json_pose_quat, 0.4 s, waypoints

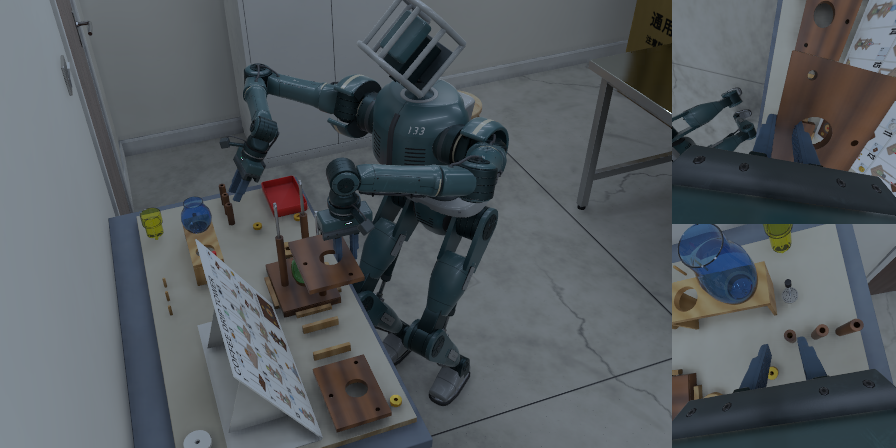R 431 -341 128, 46 -22 -86, -45 -89 -1, 38. L 551 192 261, 0 -1 -100, 87 -50 0, 23. Base. Camera 1401 987 1252, -57 -55 -61, -67 74 -5
{"right": {"position": [0.431, -0.341, 0.128], "rotation": [0.058, 0.938, -0.223, 0.258], "gripper": 0.038}, "left": {"position": [0.551, 0.192, 0.261], "rotation": [0.002, 0.865, 0.501, -0.002], "gripper": 0.023}, "base": [0.000, 0.000, 0.000]}

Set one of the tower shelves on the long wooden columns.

{"right": {"position": [0.425, -0.347, 0.111], "rotation": [0.062, 0.934, -0.252, 0.245]}, "left": {"position": [0.530, 0.156, 0.328], "rotation": [0.000, 0.863, 0.505, 0.004], "gripper": 0.012}}
